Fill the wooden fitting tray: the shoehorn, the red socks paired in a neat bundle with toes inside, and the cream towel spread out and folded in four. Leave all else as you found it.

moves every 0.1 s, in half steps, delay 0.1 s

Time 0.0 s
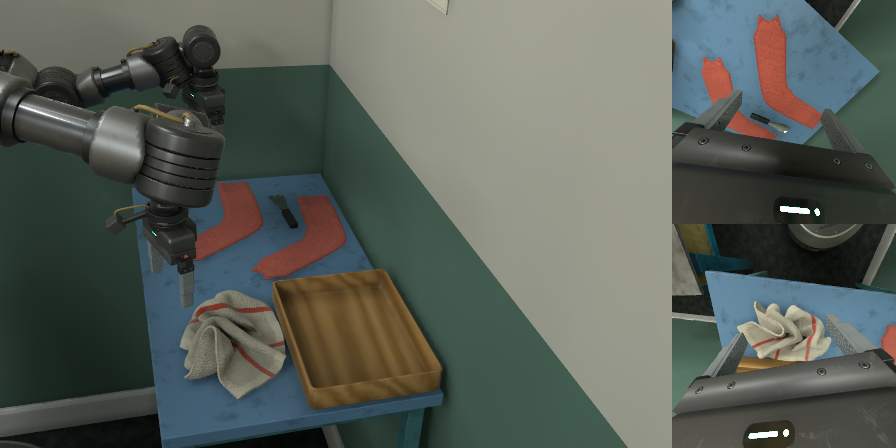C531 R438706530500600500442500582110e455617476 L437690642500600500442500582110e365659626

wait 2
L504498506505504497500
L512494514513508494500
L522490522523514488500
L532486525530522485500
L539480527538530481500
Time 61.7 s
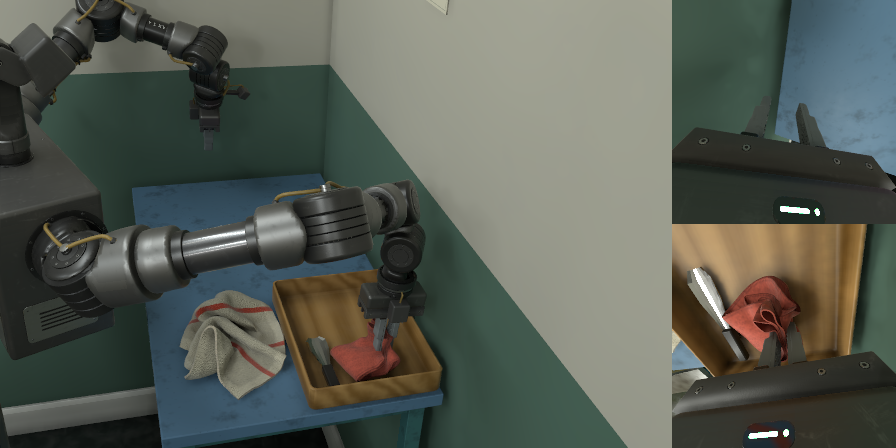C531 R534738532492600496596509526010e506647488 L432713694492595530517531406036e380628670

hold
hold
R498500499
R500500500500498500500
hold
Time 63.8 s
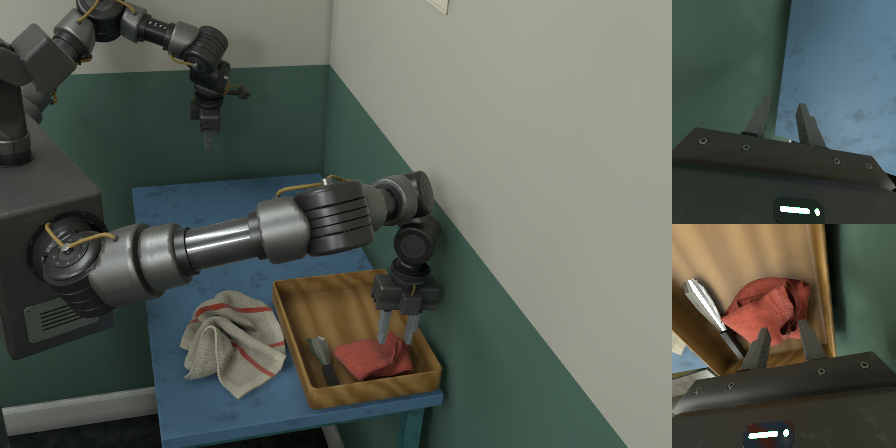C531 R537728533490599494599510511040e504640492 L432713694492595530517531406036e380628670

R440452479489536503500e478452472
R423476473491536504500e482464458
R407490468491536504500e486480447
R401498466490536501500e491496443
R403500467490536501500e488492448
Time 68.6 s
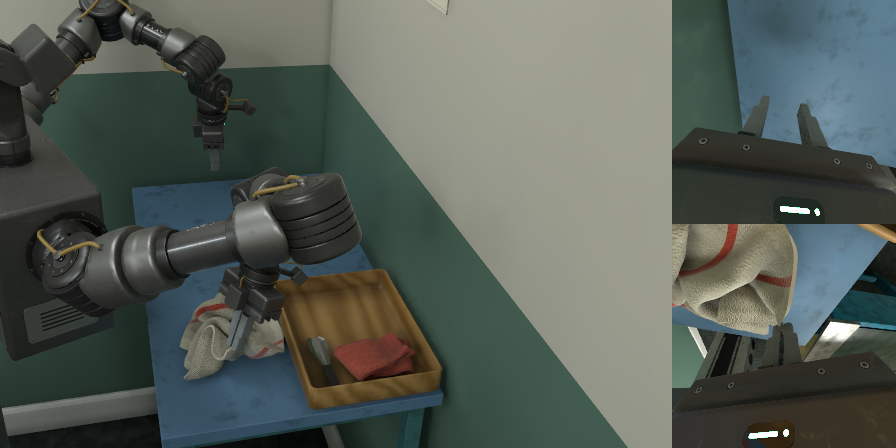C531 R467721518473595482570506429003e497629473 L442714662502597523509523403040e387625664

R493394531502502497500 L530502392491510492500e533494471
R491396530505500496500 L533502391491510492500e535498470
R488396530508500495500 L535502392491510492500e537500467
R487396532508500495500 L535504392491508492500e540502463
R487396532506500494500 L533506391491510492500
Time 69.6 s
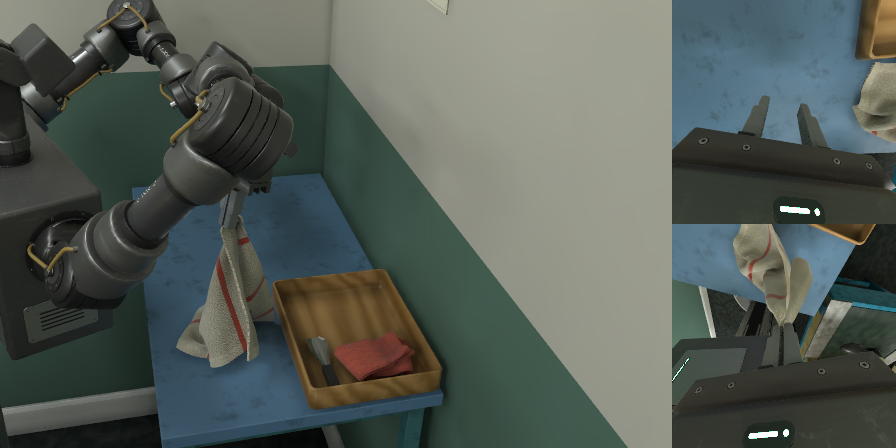C531 R462671533481598491570507429003e473602473 L459717606519598506494507400040e408628643

L535522392491510492500
L535522395492510490500
L529520405494508491500
L524516421493506493500e528514452
L513508454495504497500
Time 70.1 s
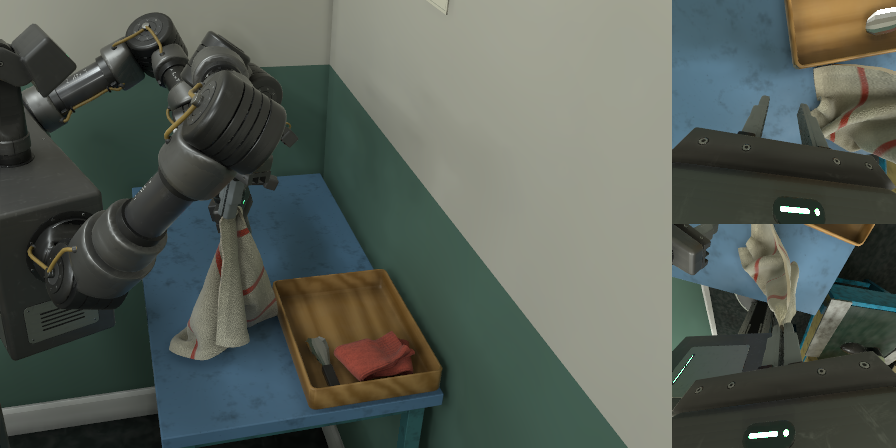C531 R462670533481598491570507429003e472601473 L467722579526597498487501401040e419633628

L505504484
R499500502 L500500500
hold
hold
hold
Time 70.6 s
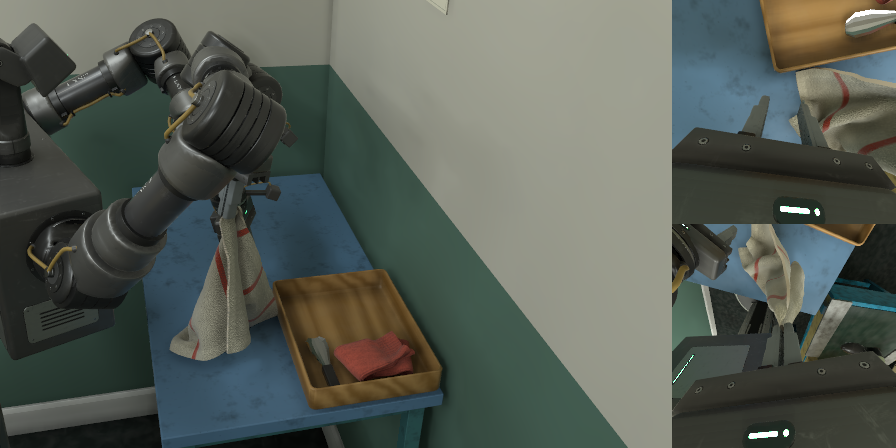C531 R462670533481598491570507429003e473602473 L468723576527596496485500401040e420633627

hold
hold
hold
L509518489499490502500
L518536478496478502500
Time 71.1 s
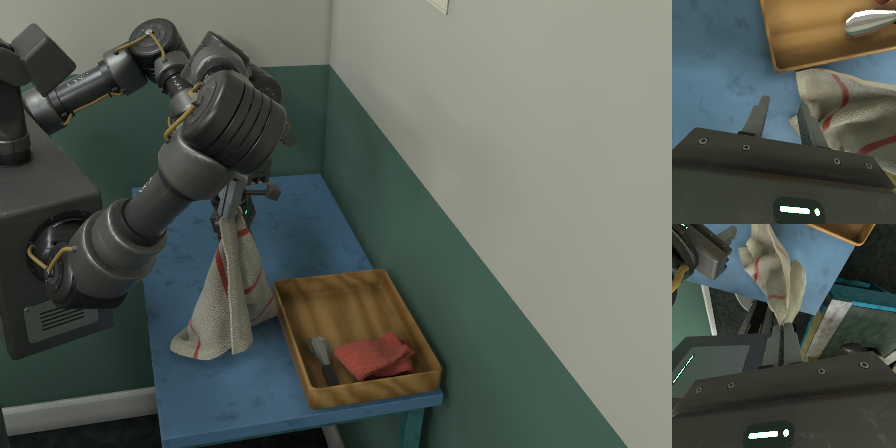C531 R462670533481598491570507429003e473602473 L469724575527596496488499401040e420634626

L524548470496470502500
L525550471497468505500
L524554470497468505500
L524552470495468504500
L521548473496472502500
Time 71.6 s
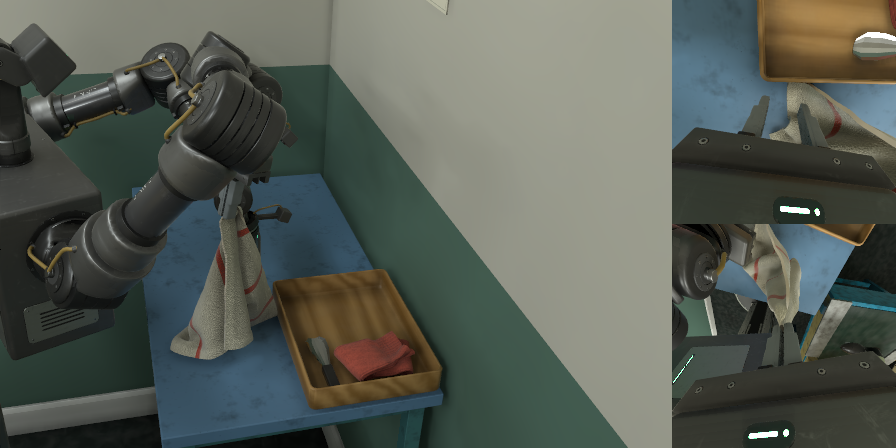C531 R462670533481598491570507429003e473602473 L475737567523597499516496401040e428646615

L518546478498476503500
L510540488499486502500
L505532496e509538496
L502518501
hold
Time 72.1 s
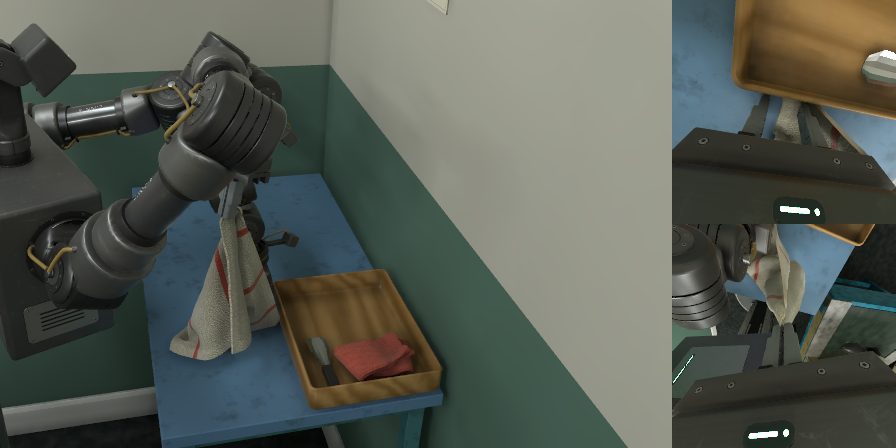C531 R462670533481598491570507429003e473602473 L478746564521598501527495404040e431655611

hold
L500504500
hold
L500504500500500500460
L500504496e504520500
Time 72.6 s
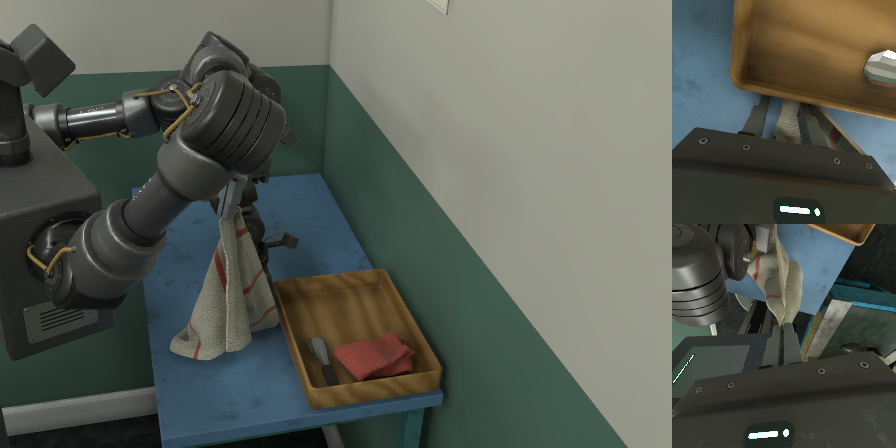C531 R462670533481598491570507429003e473602473 L478746564522598501527495404040e431655611

L504504490e506536501
L504504490e508552503
L503504492e507558504
L501506494e506564501
L501506494e504562500
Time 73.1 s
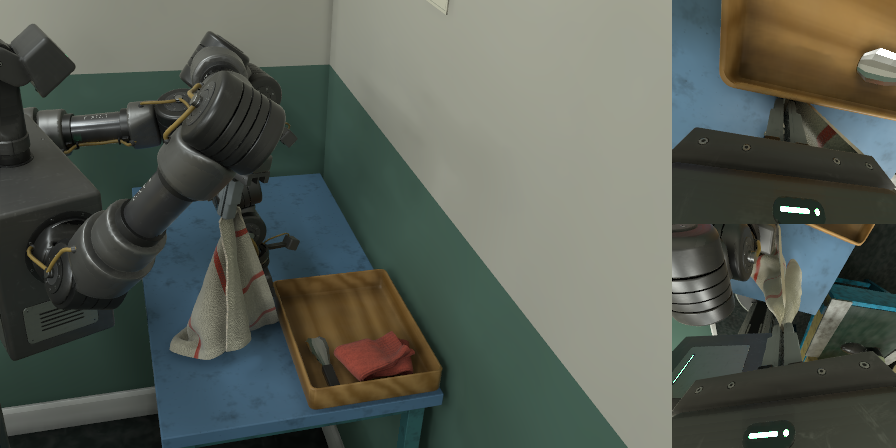C531 R462670533481598491570507429003e473602473 L478746562522598500527494404003e433667612

Le503544499
hold
hold
hold
hold
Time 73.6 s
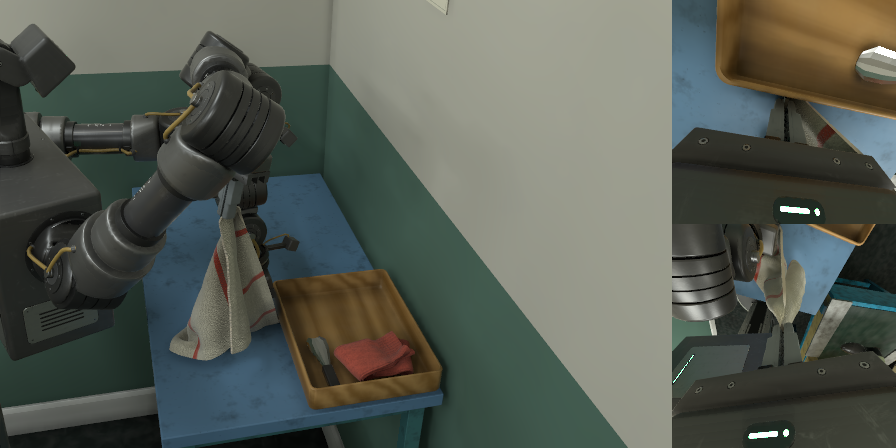C531 R462670533481598491570507429003e473602473 L478746561522598501527494404003e433672611

hold
hold
hold
hold
hold
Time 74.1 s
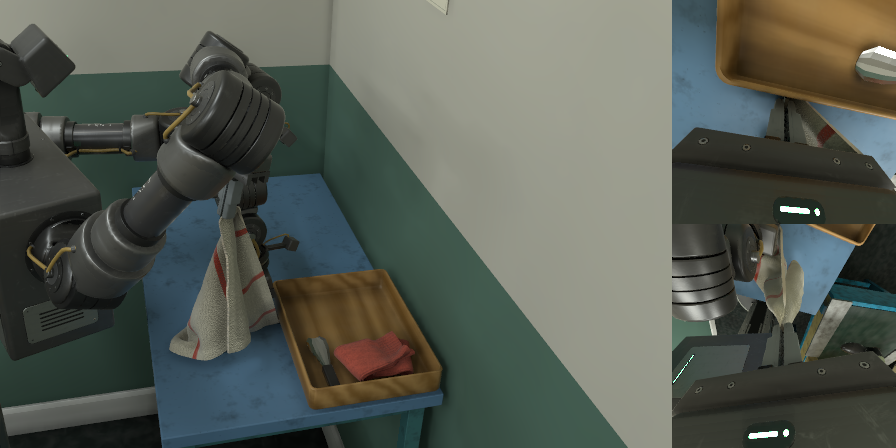C531 R462670533481598491570507429003e473602473 L479746561522598501527494404003e433672611

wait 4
R502500501 L496484510502500501500
R501500503500498500500 L491460522502498504500e494446513
L483436542503496507500e486406526
R498500503500496500500 L476420553503494507500e476386534
L471410562503492507500e468384536
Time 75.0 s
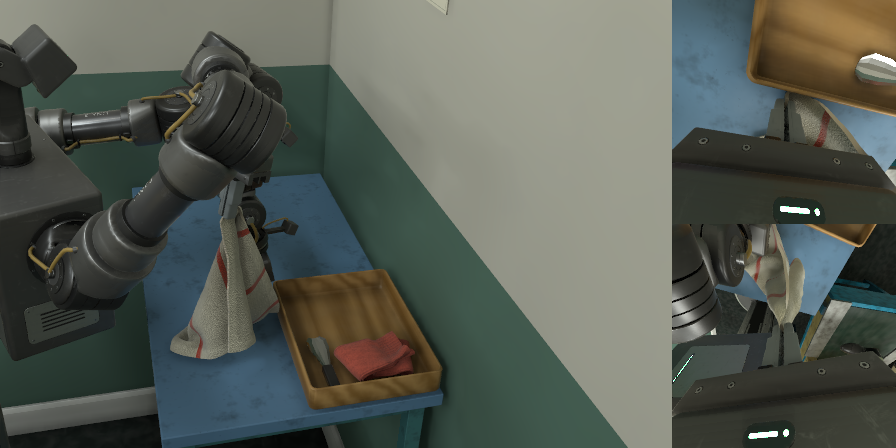C531 R462670534481598491571507430003e472601474 L476734569519598503530497405003e430656616

R498502503501496498500 L468410565505492508500e456380532
R498502503 L465412568504492509500e449382529
R497502505503494499500 L458416566504492509500e441386527
R494502517503484499500 L451424566505492508500e436396526
R490502531506472499500 L447436566505494508500e440420531
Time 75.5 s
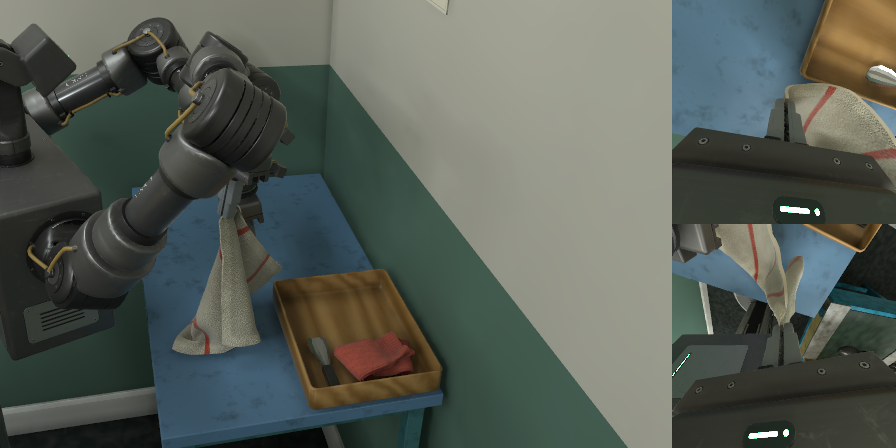C531 R462671535483598491576507435003e473601475 L466712586513599508537503407003e417626624

R486502541506464499500 L442446565503494507500e444442540
R484502544507460497500 L438452565503492507500e439444537
R485502543507460497500 L435456563504492509500e437446536
R484502540507462497500 L433454562504492509500e438456539
R486502541507462497500 L432454563505494508500
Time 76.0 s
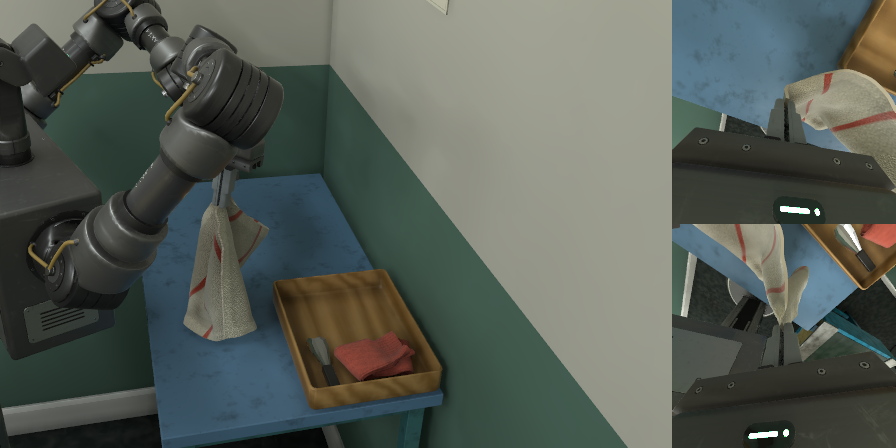C531 R458671546488599491593508464003e471598485 L450699602506599511542507409003e401612634

R487502544507460497500 L431456565505494508500
R485502543507460497500 L431456565505492508500e425454526
R485502543507460497500 L432456563505492508500e420454518
R484502540507462497500 L433454562505494508500e422464522
R486502541507462497500 L432456563505494508500e424472523
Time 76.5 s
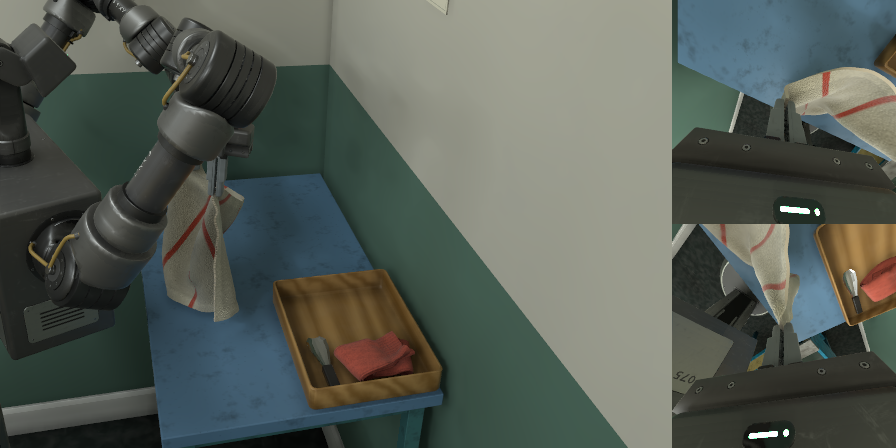C531 R454672557494600493600506499003e468596496 L432688618500599514546513412003e381603643

R487502544507460497500 L432456566505492508500e419464508
R485502543507460497500 L432456566503492507500e418464503
R483502542507460497500 L432454563503492507500e421472505
R484502540507462497500 L434458560505494508500
R487502536506466499500 L444466559505494508500
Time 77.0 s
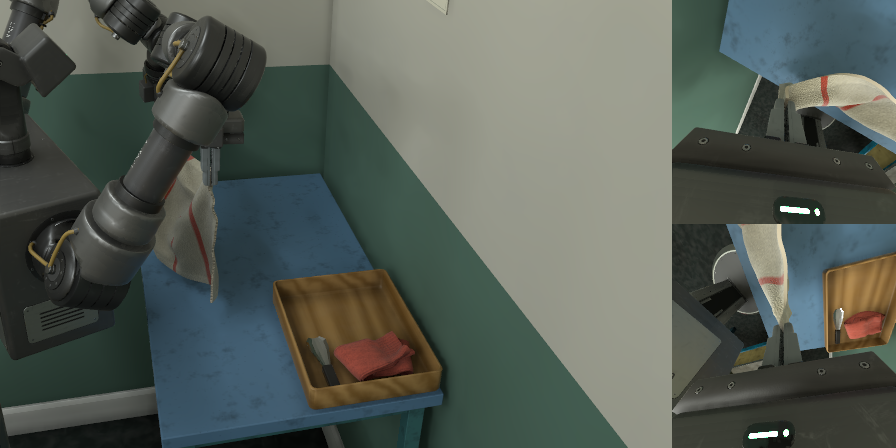C531 R450673568498600497594503533003e464594505 L415677635493598517551518416003e361595646

R490502531506470499500 L453476556503494507500
R491502525504474498500 L465486549504494505500e466492498
R493506522504478498500 L474496545504496505500e476494497
R499518521503484499500 L486514541e492504509
R509534520503488499500 L499532535
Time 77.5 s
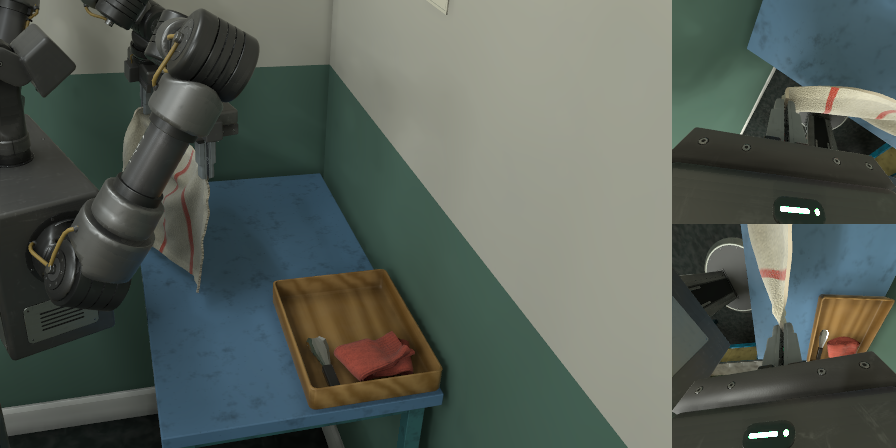C531 R448675575500600500584500554003e462594510 L406675648488598518553522418003e353595648

R519552522 L515550528500498500500
R527562521501498498500 L527562524
R537568523502500497500e525526535 L537568523499500497500
R546570529e526530538 L546570529498500496500
R556574535504500498500 L556574535498500496500
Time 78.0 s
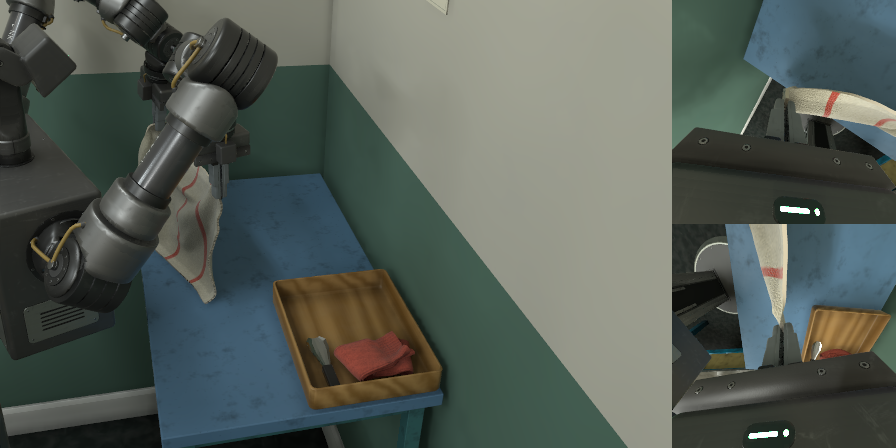C531 R456690581501600501584498555003e469601519 L413690655489598517554520418003e362603656

R565578543502500497500 L565578543498500496500
R570580546502500497500 L573580546
R572580547502498497500 L572580547500500496500
R570578546505498496500 L570580546499500494500e563568528
R570578546503500495500 L570578546499500494500e561572524
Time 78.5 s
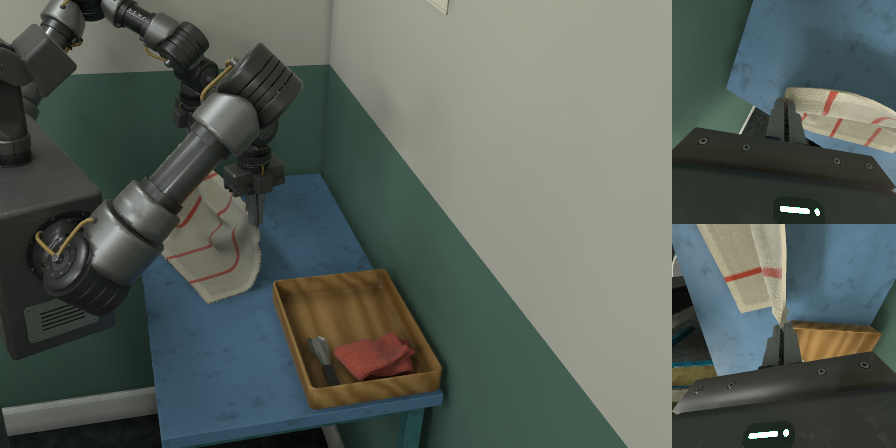C531 R473711592503600502583496555003e478615533 L431711666492598515554518418003e379618663

R570580546503500495500 L573580546499500494500e562576518
R572580547 L573580546e559582516
R570576546504500498500e527578543 L571576545498500496500e557582510
R567570544503500495500e529584537 L567570544498500496500
R560562540503500495500e524580534 L563562539e550572496
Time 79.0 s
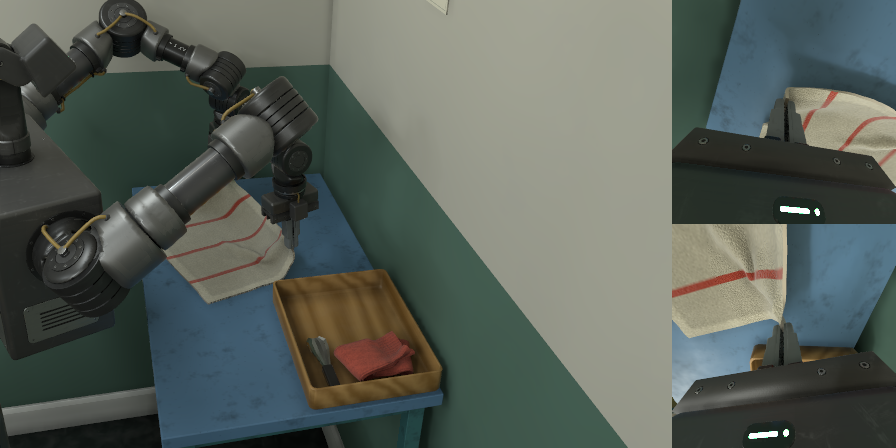C531 R493733605506600504583492555003e484633544 L450732679494599513554514417003e395638666

R555554537e516574531 L558554536500500496500e548570492
R551546535502500497500e509566527 L552546533
R548540533e501556529 L549538531499500497500
R544528528502500497500e497546527 L544528528499500497500e540554478
R537520523e496540521 L537520523
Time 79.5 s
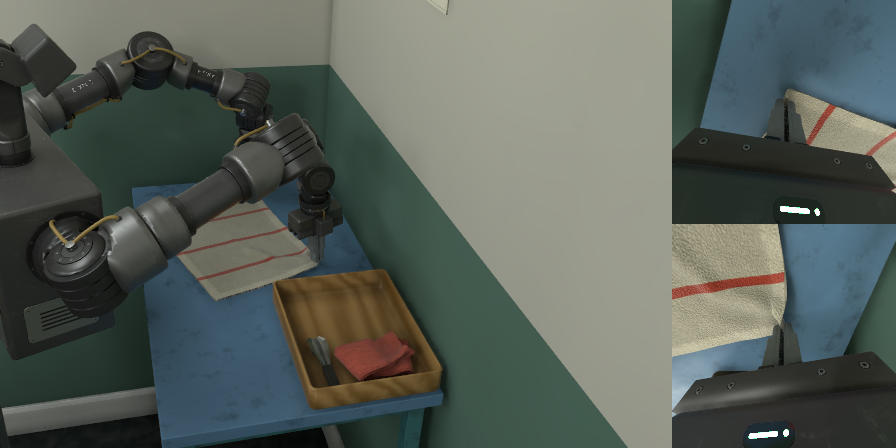C531 R504743613508600505583491555003e486649552 L462742687496599512555512417003e407654661

R521510516e497526512 L522512514499500497500
hold
R500498500 L502498501
hold
hold
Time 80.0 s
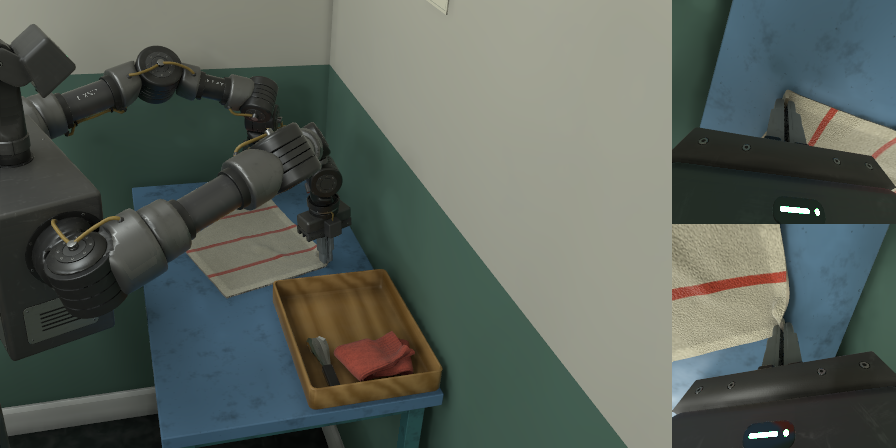C531 R507744615509599506583490555003e485653554 L465744689497599512555512417003e410658659

R508500505500500500537 L496500507500500500537
R515498510 L489498514
R518496513 L486496519
R516498512 L487498518
R512498507 L493498512
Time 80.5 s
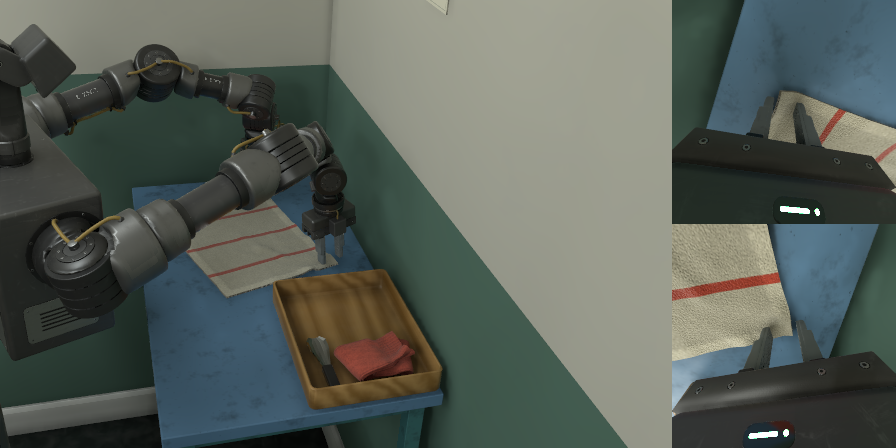C531 R510744617508599506583490555040e483655557 L462743692497599512555511417040e408657661

hold
hold
hold
hold
hold
R500474500 L498474499501518506500
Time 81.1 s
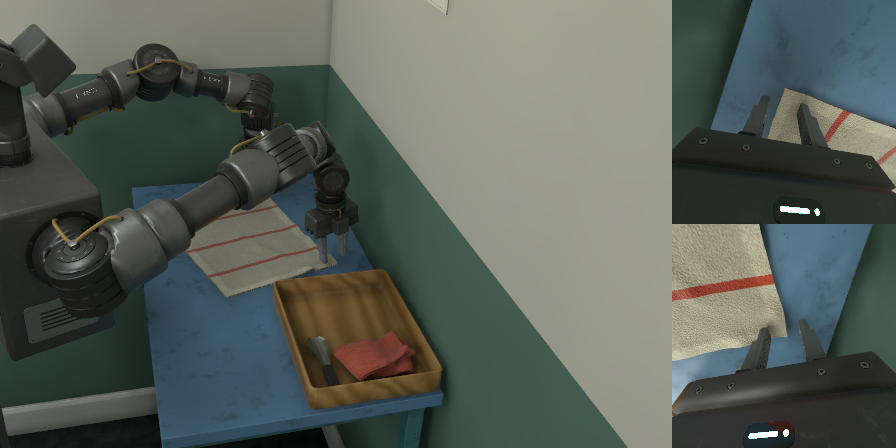C531 R511744617509599506583490555040e483655557 L462743693497599512555511417040e408657661

R497448498499500502500 L497450498503538511500
R477436488 L481438488503554514500
R455444474498502503500e513456468 L460446477504564517500e469438509
R429462463498502503500e524458454 L436462467504570519500e446434525
R413478455498502503500 L421478457504572519500e438438532
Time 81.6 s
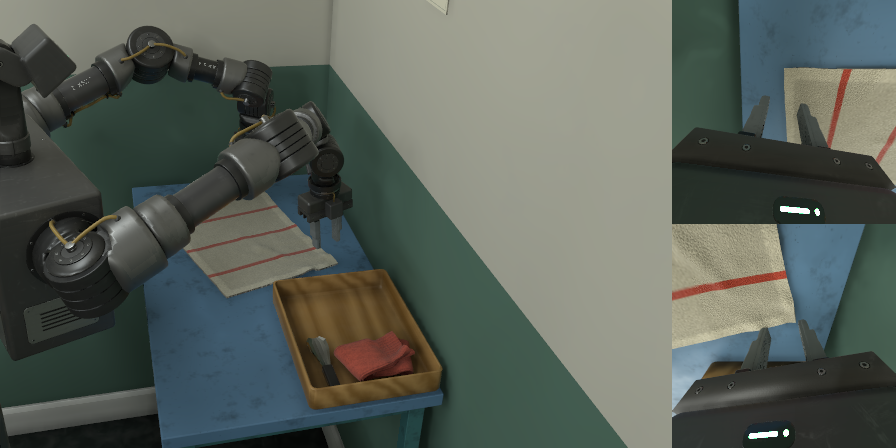C531 R503731613507600505584492554040e485645551 L455731688492598518508519402040e403644662

R405488448498502503500 L413488455504572519500
R403492444498502503500 L412490452503570518500
R397500442498500503500 L406500446500570519500
R395510438498500503500 L400510442497568519500
R392522435 L393520437494566520500
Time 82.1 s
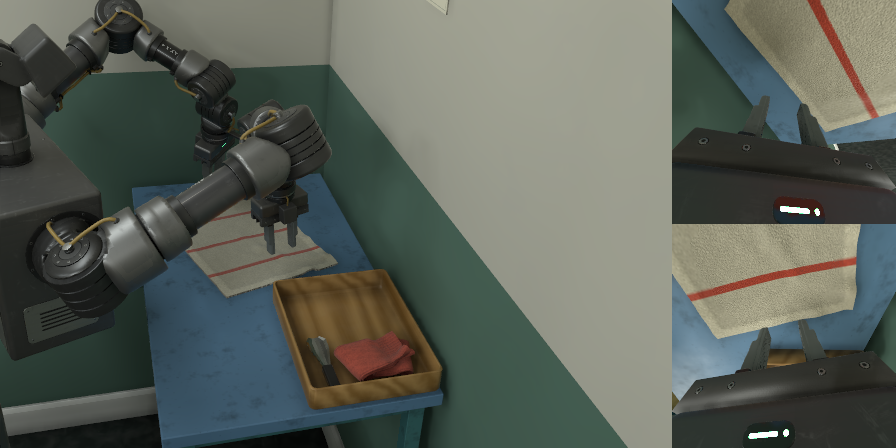C531 R475730597505600504584494554040e490639541 L428731674490596527441516421040e387632668

R391530434499502502500 L391528434493564519500
R407528441e499506506 L407528441492554516500e466506524
R429522455 L429522455494542513500e477514521
R459514474 L461514476497522508500
L486506491498508503500
